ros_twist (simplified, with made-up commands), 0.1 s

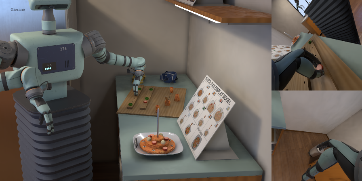R 418 -203 216, 0 0 -100, 100 0 0, 81, tips 13 -10 103, 18 89 104, 3 90 105. L -117 614 36, 0 0 -100, -74 67 0, 17, tips 12 -23 105, 18 -53 105, 4 -53 105. Base. Camera 1555 -618 752, -76 56 -32, 59 81 0

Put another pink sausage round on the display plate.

right_twist: {linear: {x: 0.000, y: 0.000, z: 0.000}, angular: {x: 0.00, y: 0.00, z: 0.00}}
right_gripper: {position: 0.081}
right_thumb: {thumb_x: 0.000, thumb_y: 0.000, thumb_z: 0.000}
right_index: {index_x: 0.000, index_y: 0.000, index_z: 0.000}
right_middle: {middle_x: 0.000, middle_y: 0.000, middle_z: 0.000}
left_twist: {linear: {x: 0.011, y: -0.004, z: 0.059}, angular: {x: 0.00, y: 0.00, z: 0.00}}
left_gripper: {position: 0.002}
left_thumb: {thumb_x: 0.000, thumb_y: 0.000, thumb_z: 0.000}
left_index: {index_x: 0.000, index_y: 0.000, index_z: 0.000}
left_middle: {middle_x: 0.000, middle_y: 0.009, middle_z: 0.000}
cmd_vel: {linear: {x: 0.000, y: 0.000}, angular: {z: 0.00}}
